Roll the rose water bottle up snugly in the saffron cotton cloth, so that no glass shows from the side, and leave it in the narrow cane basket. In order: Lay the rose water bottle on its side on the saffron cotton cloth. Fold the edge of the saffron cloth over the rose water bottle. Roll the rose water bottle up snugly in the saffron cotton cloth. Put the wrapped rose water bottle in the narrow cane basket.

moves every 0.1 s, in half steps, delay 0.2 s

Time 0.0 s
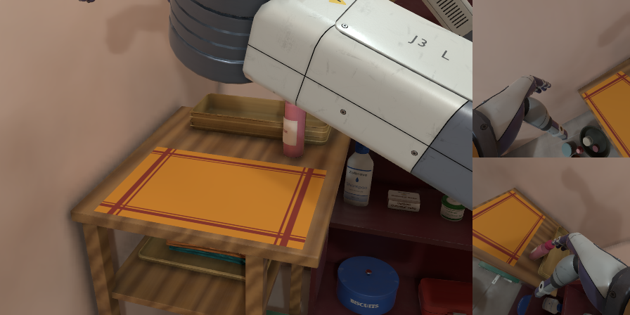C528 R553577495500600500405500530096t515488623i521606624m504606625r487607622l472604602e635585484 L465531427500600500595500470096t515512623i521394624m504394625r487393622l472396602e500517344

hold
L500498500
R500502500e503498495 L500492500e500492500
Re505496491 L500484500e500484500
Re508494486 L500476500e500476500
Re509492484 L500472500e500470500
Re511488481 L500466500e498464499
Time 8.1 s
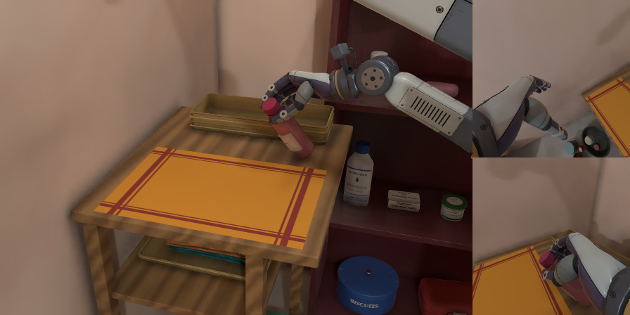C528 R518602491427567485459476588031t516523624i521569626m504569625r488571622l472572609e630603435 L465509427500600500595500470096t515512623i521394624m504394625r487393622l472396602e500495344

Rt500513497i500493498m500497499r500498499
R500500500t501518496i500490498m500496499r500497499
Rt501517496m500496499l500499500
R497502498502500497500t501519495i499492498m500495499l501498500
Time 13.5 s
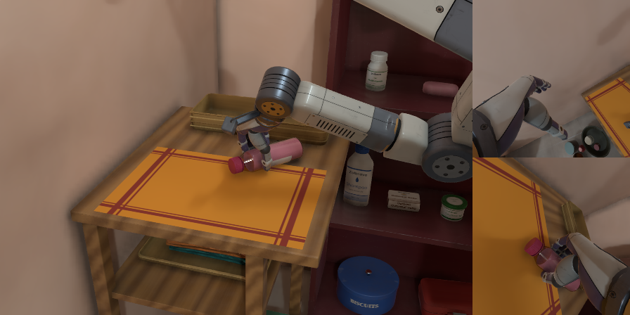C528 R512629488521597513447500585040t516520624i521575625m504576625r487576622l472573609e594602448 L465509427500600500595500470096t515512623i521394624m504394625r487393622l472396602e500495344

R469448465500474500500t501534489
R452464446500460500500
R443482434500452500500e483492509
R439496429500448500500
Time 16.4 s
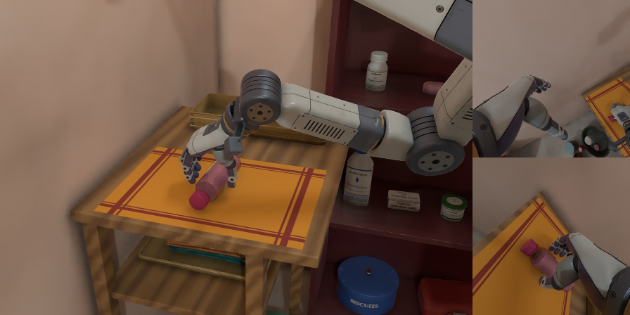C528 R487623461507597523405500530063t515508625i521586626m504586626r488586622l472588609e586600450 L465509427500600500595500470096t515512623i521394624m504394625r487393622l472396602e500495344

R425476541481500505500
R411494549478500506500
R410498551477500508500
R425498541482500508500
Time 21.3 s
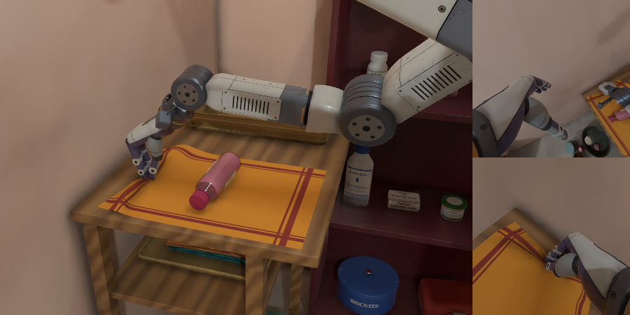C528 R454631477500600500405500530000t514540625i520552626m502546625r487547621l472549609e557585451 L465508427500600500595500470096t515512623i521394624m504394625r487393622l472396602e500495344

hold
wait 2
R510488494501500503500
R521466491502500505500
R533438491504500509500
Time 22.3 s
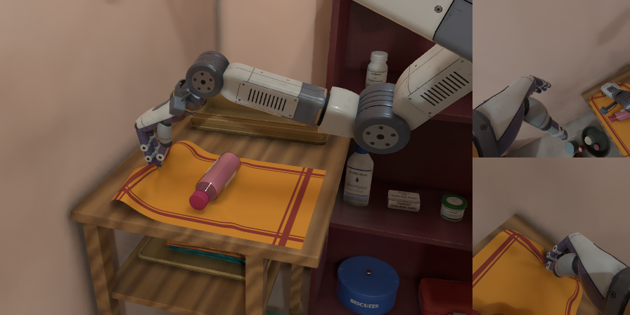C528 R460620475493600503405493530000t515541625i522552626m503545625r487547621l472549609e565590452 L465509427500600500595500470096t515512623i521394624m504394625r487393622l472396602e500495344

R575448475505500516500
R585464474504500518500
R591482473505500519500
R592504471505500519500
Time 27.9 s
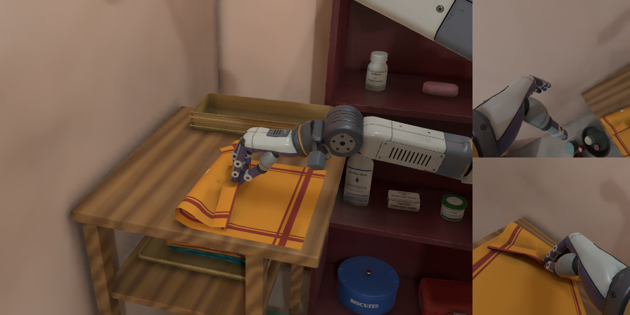C528 R501624462452587515418450526000t515541625i522552626m503546625r487547621l472549609e625604436 L465508427500600500595500470096t515512623i521394624m504394625r487393622l472396602e500495344

R505492498t498486500i499513499m498514500r500518501l499518501
R509482496t499482501i500514500m499519501r501512500l500513500
R510468494502500501500t499482502i500512500m500512500r500508499l501506499
R491454495503500504500t500493501i500504500m500506500r500505499l502504499
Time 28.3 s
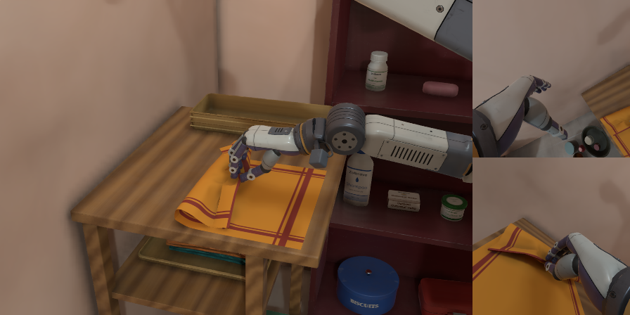C528 R502622461452587515418450526008t516537623i521560625m504559626r487561622l471564610e626604436 L465509427500600500595500470096t515512623i521394624m504394625r487393622l472396602e500495344

R468444496502500508500t500499500
R445454499502500508500r500502500
R437472502l500501500
R445486504
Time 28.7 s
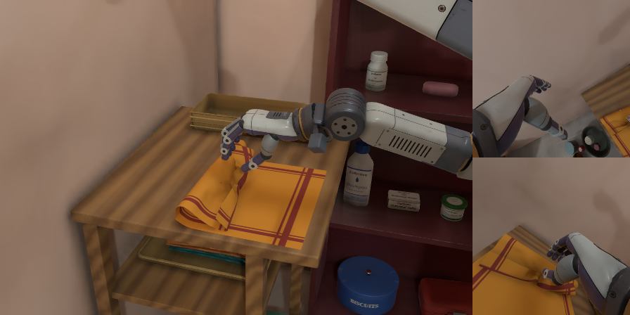C528 R498612461449584516420446526027t515526625i521568625m504568626r487568621l473569609e623605437 L465508427500600500595500470096t515512623i521394624m504394625r487393622l472396602e500495344

R461492504
R478496502
hold
hold
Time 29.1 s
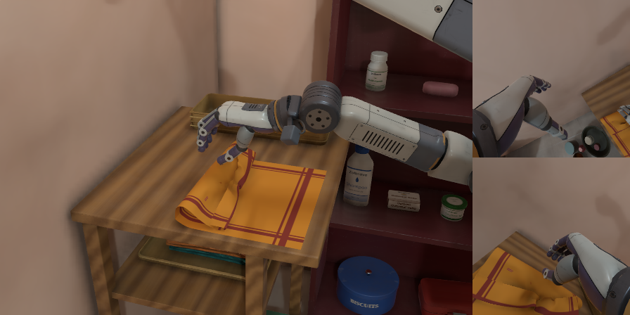C528 R488610461448584517420446526027t515526624i521568625m504568626r487568621l472570609e612606438 L465509427500600500595500470096t515512623i521394624m504394625r487393622l472396602e500495344

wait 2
Rt515506500i501511501m500505501r500501500
Rt538523492i502536498m499528504r499513503l499504500
Rt550543477i504557486m499560496r497540500l494519498
Rt537557462i505561473m500573480r496557490l490535491
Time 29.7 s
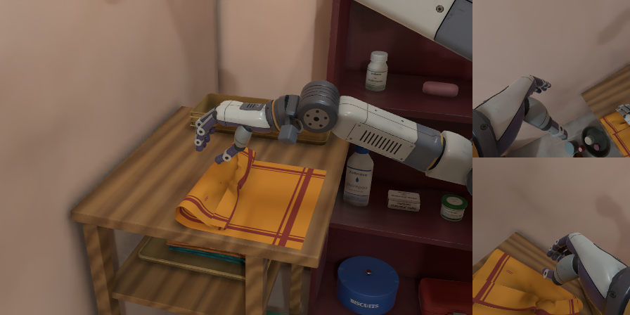C528 R488609461448584517420446526027t518527625i521569626m504568626r487568621l472570609e610606438 L465509427500600500595500470096t515512623i521394624m504394625r487393622l472396602e500495344

Rt505559455i503537479m501552478r497557478l490543481
Ri502517487l494531482
Rt488519485i501507493m500509492
Rt492505497i501505494m500507493r499509491l499505494
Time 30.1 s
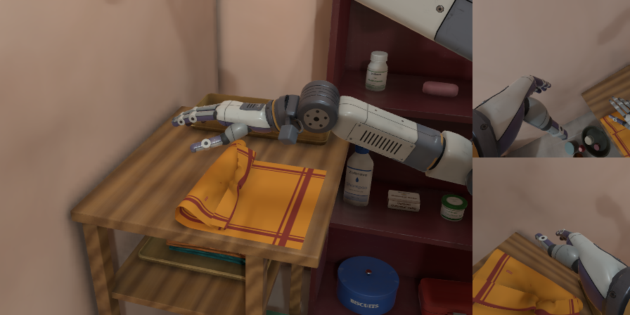C528 R488609461448584517420446526040t571584589i526636605m504642613r483624615l463603602e610606438 L465508427500600500595500470096t515512623i521394624m504394625r487393622l472396602e500495344

R498504499t496501501m500505494l499504495
R491522500497500501500l499504495
R483546497495502502500i500501499
R471572498494506503500t500501499
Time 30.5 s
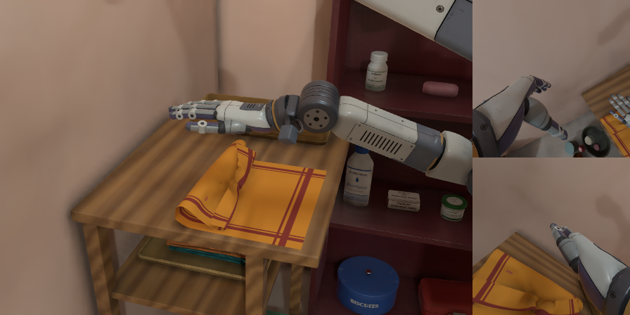C528 R488610461448584517420446526029t556603575i527643598m504652603r482643599l461620588e610606438 L465508427500600500595500470096t515512623i521394624m504394625r487393622l472396602e500495344

R465588497492508502500e478508470
R466590495492506502500e476506482
R472582496494504503500e477506480
R489564496496504503500t501500500e488504477
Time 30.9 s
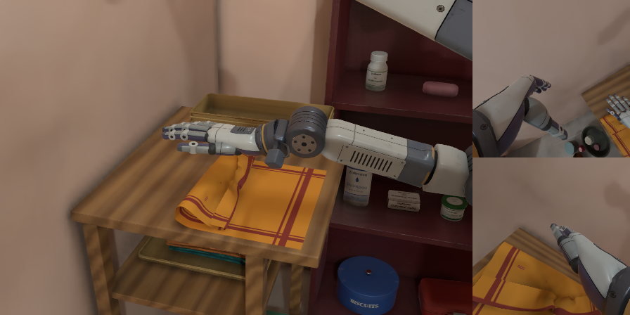C528 R482623461447584514422446531030t556604575i527644597m504653602r482645597l460623585e607608433 L465508427500600500595500470096t515512623i521394624m504394625r487393622l472396602e500495345

R507544495e503502481
R535524487500500500500e533502486
R557514479500498500500e558500486
R570510477500496500500t498501500e572496485
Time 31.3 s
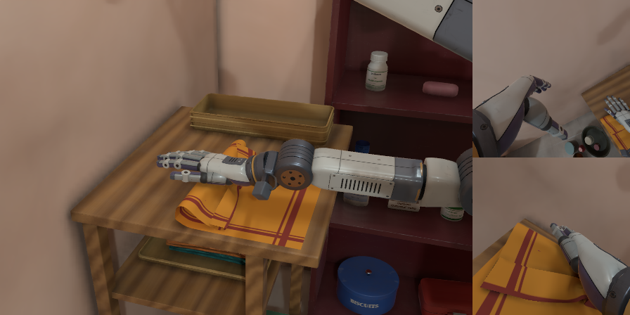C528 R479637460446583513424445534030t557604574i527644597m504653602r482645597l460623585e605609429 L465508427500600500595500470096t515512623i521394624m504394625r487393622l472396602e500495345

R573504476500496500500e576492487
R575502475500496500500e577490490
R575502475500496500500t500500501e577486490
R575500475498496499500t501499500l500500501
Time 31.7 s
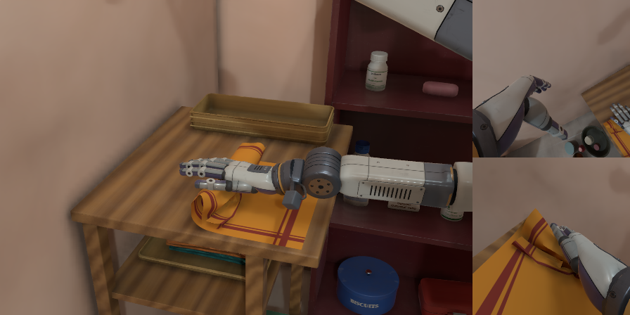C528 R492638455446583512423445533029t556604574i527644597m504653602r482645597l460623585e618608426 L465509427500600500595500470096t515512623i521394624m504394625r487393622l472396602e500495344

R575502475498496499500
R574504474t499501500l500498503
R571506475498498499500l499498502
R558504482t499500500l499498503
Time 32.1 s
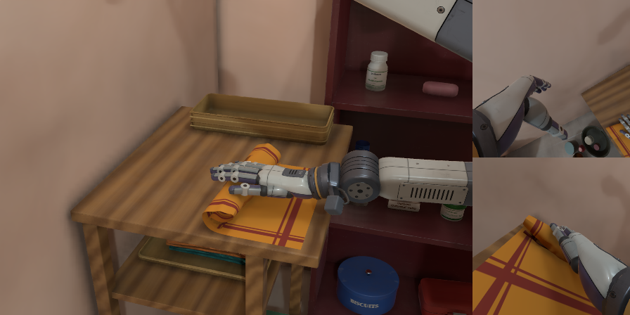C528 R508638450446583511422445530031t558603574i527644597m504653602r482645597l460625582e634604423 L465508427500600500595500470096t515512623i521394624m504394625r487393622l472396602e500495344

R542504487498498499500
R527502492498498499500t500500501l500496505
R519498495l500497503
R511488497t500501500
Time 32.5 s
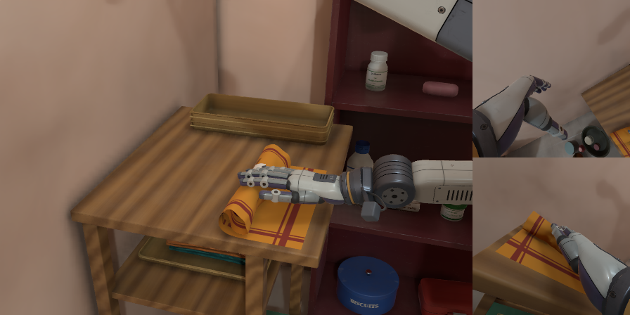C528 R520638445445583510422445529030t556604574i527644597m504653602r482645597l460625583e645599419 L465508427500600500595500470096t515512623i521394624m504394625r487393622l472396602e500495344

R500476500l500497502
R485456506501500498500l500500499
R468440512504502497500t498500500l500501499
R444440519506506497500t499500500
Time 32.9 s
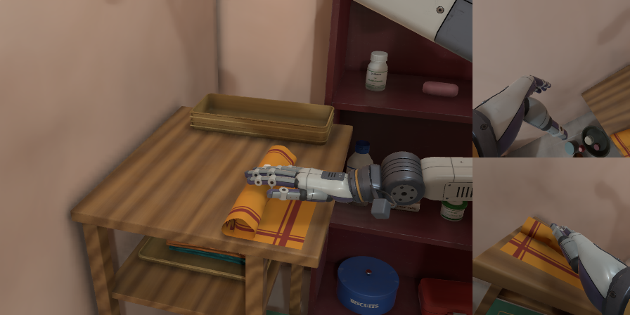C528 R523636445446583510421445529030t556604574i527644597m504653602r482645597l460621587e648598420 L465508427500600500595500470096t515512623i521394624m504394625r487393622l472396602e500495345

R426452523509508496500e422536509
R430464523510508499500t501500500l500501500e426530518
R451476519508506498500e445518517
R474486511e470510509
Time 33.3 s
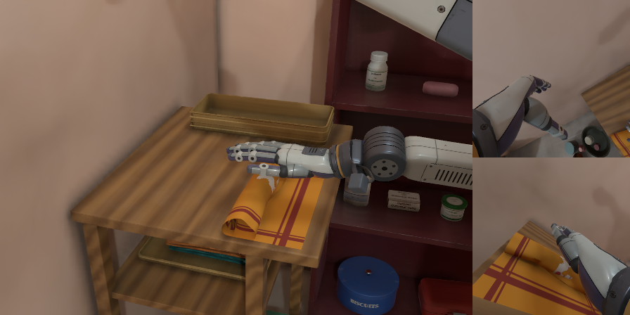C528 R512624448448584515421446530029t555604574i527644597m504653602r482645597l460622586e638603423 L465508427500600500595500470096t515512623i521394624m504394625r487393622l472396602e500495345

R492494502502502501500e488504500
Re501500498
hold
R500504500
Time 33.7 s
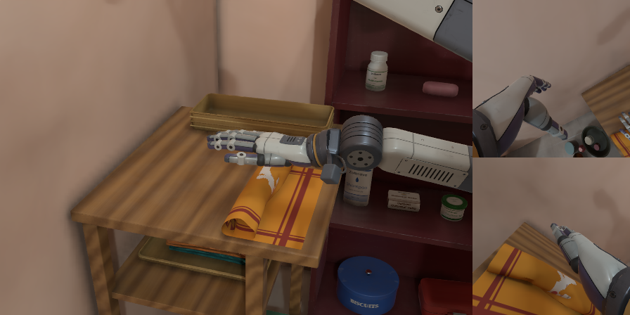C528 R505621451449584520422446530029t556604574i527644597m504653602r482645597l460623585e630605425 L465509427500600500595500470096t515512623i521394624m504394625r487393622l472396602e500495345

R501524498495500502500
R503548495492500502500e511496504
R507566492489500503500e513496501
R509570491488498505500
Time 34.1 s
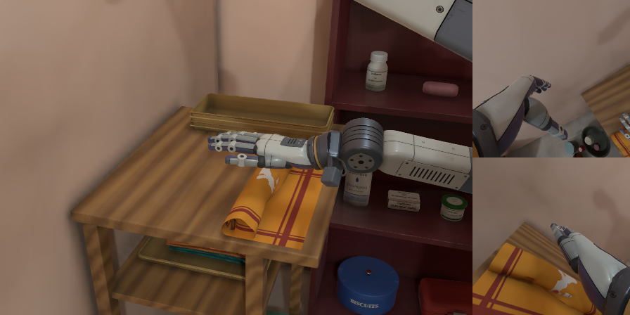C528 R505623451449584519422445531029t556604574i527644597m504653602r482645597l460623585e631605424 L465509427500600500595500470096t515512623i521394624m504394625r487393622l472396602e500495344

R514558492
R521538491
R540518486500498500500
R562508479500496500500l501497503
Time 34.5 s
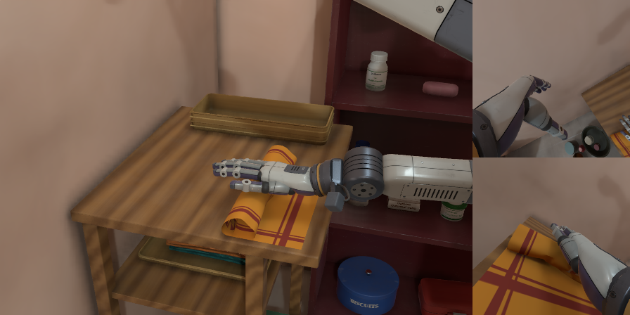C528 R507635449447584513423446534029t556604574i527644597m504653602r482645597l460623585e633604423 L465509427500600500595500470096t515512623i521394624m504394625r487393622l472396602e500495344

R575506475l501497503
R575506475498496499500l500498502
R576506474l499499500
R576506474498496499500
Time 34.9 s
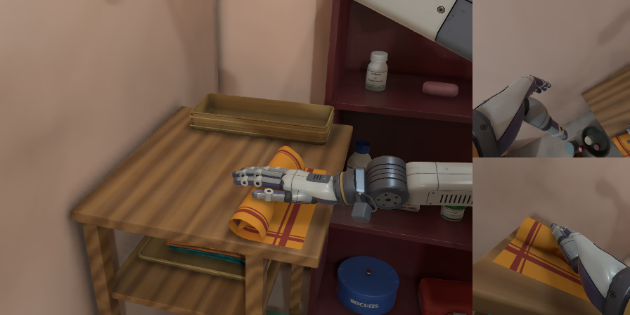C528 R518638445446583512423445532029t556604574i527644597m504653602r482645597l461623585e644600418 L465508427500600500595500470096t515512623i521394624m504394625r487393622l472396602e500495344

R575506475497496498500l499497503
R568504481497496498500l499496504
R550502484l499496505
R534502489l500498502
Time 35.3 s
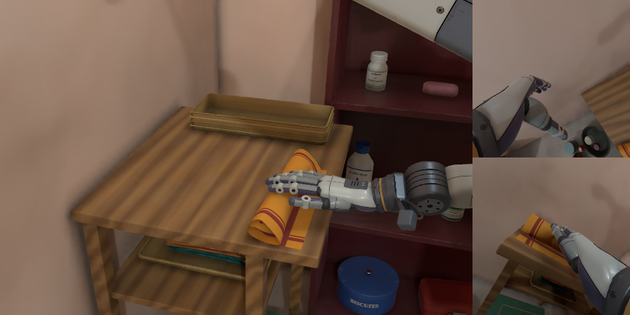C528 R534638440446583511422445529029t556604574i527644597m504653602r482645597l460625582e657591413 L465508427500600500595500470096t515512623i521394624m504394625r487393622l472396602e500495344

R519498495r500498503l501500500
R513492498r500497503l500502499
R507476499500498500500r500497503l500501499
R501460503499498497500r499499501l500501499
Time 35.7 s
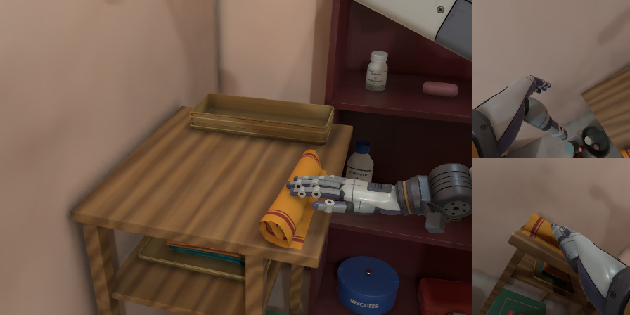C528 R542638437445583509421445529030t556604574i527644597m504653602r483647595l460621587e664586410 L465508427500600500595500470096t515512623i521394624m504394625r487393622l472396602e500495344

R484436516500502488500
R468420533498504478500r500501499
R457414545499506470500
R455418548499506465500e423534638
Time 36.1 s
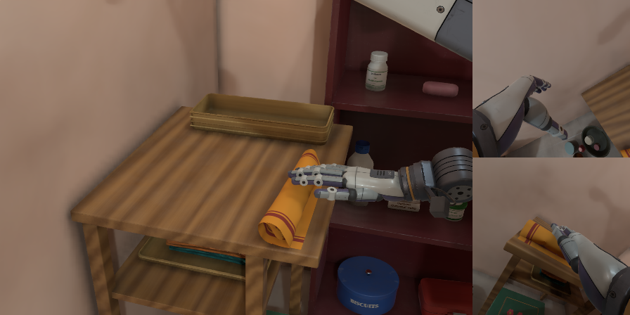C528 R542630438449585509419448529029t556604574i527644597m504653602r482644598l460623585e666584416 L465508427500600500595500470096t515512623i521394624m504394625r487393622l472396602e500495345

R463436541499506470500
R474454531499504477500
R490476515501502487500
hold
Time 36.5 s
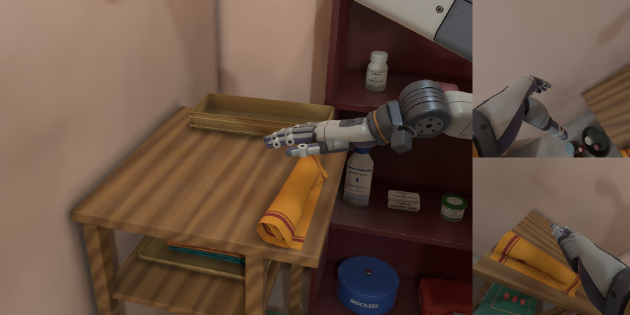C528 R535615446466594510412465533029t556604574i527644597m504653602r483645597l460623585e652590441 L465509427500600500595500470096t515512623i521394624m504394625r487393622l472396602e500495344

hold
hold
R488520498501500507500
R476542494500500516500
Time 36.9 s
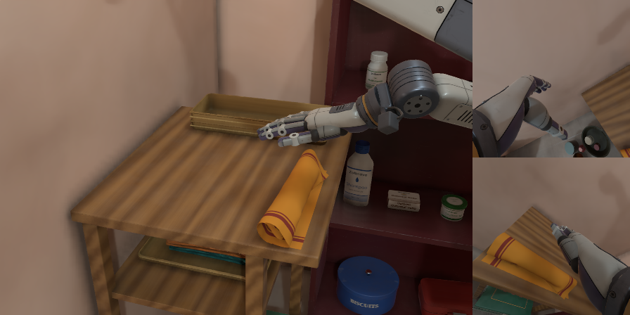C528 R533611449474596510410472534029t556604574i527644597m504653602r483645597l460623585e647591446 L465508427500600500595500470096t515512623i521394624m504394625r487393622l472396602e500495345

R467566489501500523500
R459578487502502529500
R458584486503502531500
R460580485501500530500
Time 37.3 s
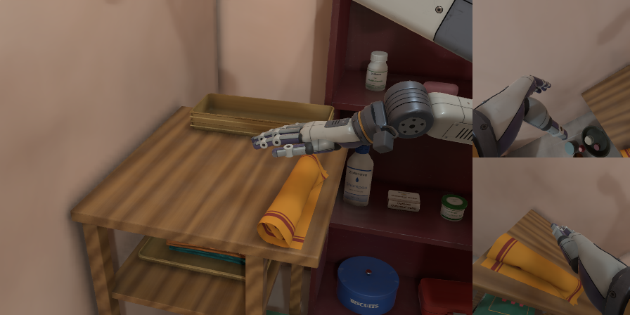C528 R528618448465593510413464534029t556604574i527644597m504653602r483645597l460623585e648594439 L465509427500600500595500470096t515512623i521394624m504394625r487393622l472396602e500495345

R476568486502500522500
R494550490501500510500
R522528489500500504500
R542514487499498502500
